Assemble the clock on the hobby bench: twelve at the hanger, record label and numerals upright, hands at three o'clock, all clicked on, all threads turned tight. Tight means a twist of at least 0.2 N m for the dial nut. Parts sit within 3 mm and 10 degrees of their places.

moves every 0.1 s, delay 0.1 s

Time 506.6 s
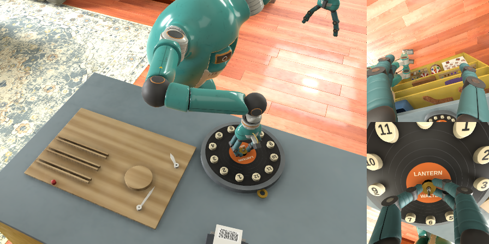C549 R556738419500600499404500473017t500482644i512516645m488517645e482674426 L652703561500600500568500427126t500575645i512426647m488426646e639666631

R500503500501537500500
R500503499501535500500
R500503500500522500500
hold
R500503500500502500500
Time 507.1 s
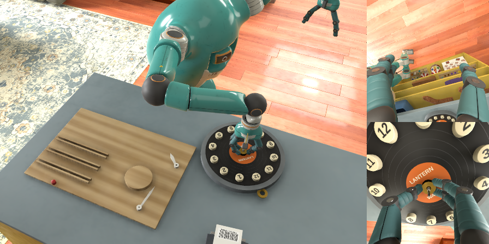C549 R556738419500600500403500525017t500482644i512516645m488517645e482673426 L652703561500600500568500427126t500575645i512426647m488426646e639666631

hold
hold
R500503500500515499500
R500503500500530499500
R500503500500537500500
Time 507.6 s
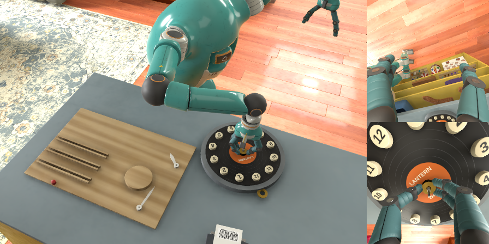C549 R556738419500600500411500546017t500482644i512516645m488517645e482673426 L651703561500600500568500427126t500575645i512426647m488426646e639666631

R500503500500535500500e500496501
R500503500500522500500
R500503500500509500500
hold
hold
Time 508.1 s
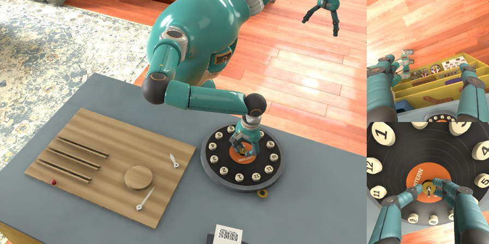C549 R556738419500600500432500573017t500482644i512516645m488517645e482672427 L651703561500600500568500427126t500575645i512426647m488426646e639667631

R500503500500523500500
R499503500500542500500
R499503500500532500500
R500503500500513500500
hold
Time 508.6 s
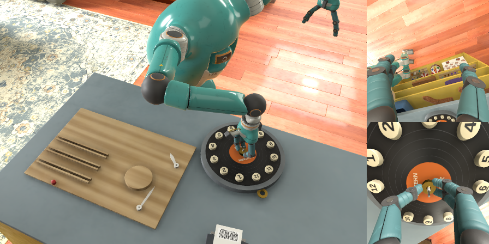C549 R556738419500600500466500594017t500482644i512516645m488517645e482672427 L652703561500600500568500427126t500575645i512426647m488426646e639667631

hold
R500503500500523500500
R499503500500542500500
R499503500500532500500
R500503500500513500500
